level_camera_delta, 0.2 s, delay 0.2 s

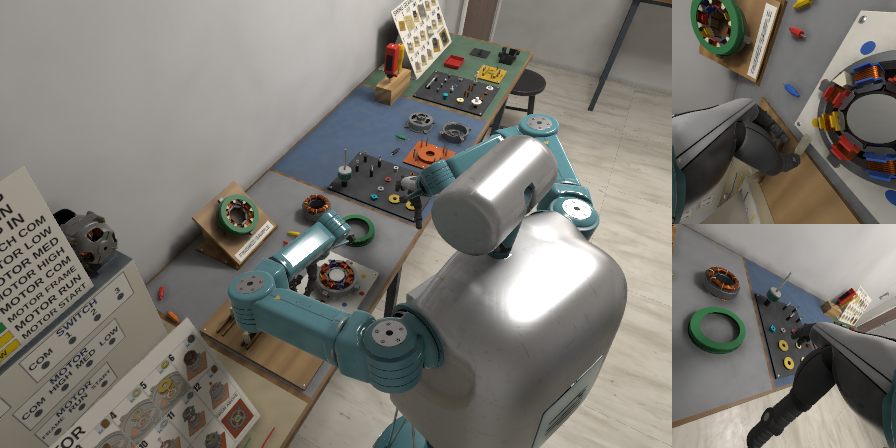R 203 939 979, 0 100 0, -25 0 97, 96, tips 15 -32 111, 21 125 112, 4 125 112. L -92 1023 757, -2 88 -48, 84 -24 -48, 11, tips 15 -28 124, 15 -65 126, 7 -43 75. Base. Camera 1062, 0 71 70, 100 0 0

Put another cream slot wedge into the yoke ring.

R500500500t500500500i500500500m500500500 L500528500500502500492t500495500i501506500m500500500 B500500500
